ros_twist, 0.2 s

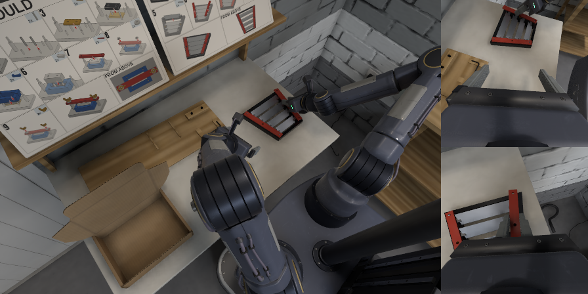R 434 -406 870, 67 -18 -72, -27 -96 0, 21. L 399 -74 978, 9 -70 -71, -99 -12 0, 110. Base. Camera 146 322 1755, 32 -36 -88, -70 -71 4

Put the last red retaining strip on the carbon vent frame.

right_twist: {linear: {x: -0.009, y: -0.026, z: -0.020}, angular: {x: 0.02, y: -0.01, z: -0.07}}
right_gripper: {position: 0.000}
left_twist: {linear: {x: 0.000, y: 0.000, z: 0.000}, angular: {x: 0.00, y: 0.00, z: 0.00}}
left_gripper: {position: 0.110}
cmd_vel: {linear: {x: 0.000, y: 0.000}, angular: {z: 0.00}}
